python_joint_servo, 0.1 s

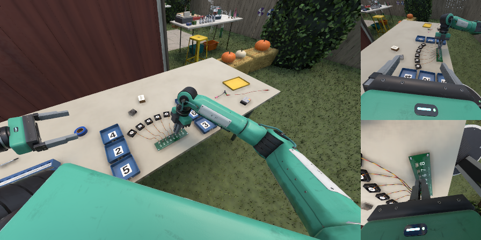R joints 63 3 -71 88 -103 95 -59, 487 138 48, -22 20 -96, -67 -75 -1, 4. L joints -44 29 79 136 -61 74 -49, 284 468 238, 79 -52 -33, -58 -80 -13, 110. Torso joints 579. Camera 128 22 567, 63 17 -76, 25 -97 0
right.servo_j([1.107, 0.056, -1.246, 1.536, -1.801, 1.663, -1.027])
right.gripper.move(0.004)
left.servo_j([-0.769, 0.514, 1.378, 2.366, -1.063, 1.290, -0.850])
left.gripper.move(0.110)
torso.move(0.579)

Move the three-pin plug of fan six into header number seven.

right.servo_j([1.113, 0.065, -1.239, 1.527, -1.792, 1.668, -1.045])
right.gripper.move(0.000)
left.servo_j([-0.769, 0.515, 1.376, 2.365, -1.064, 1.289, -0.850])
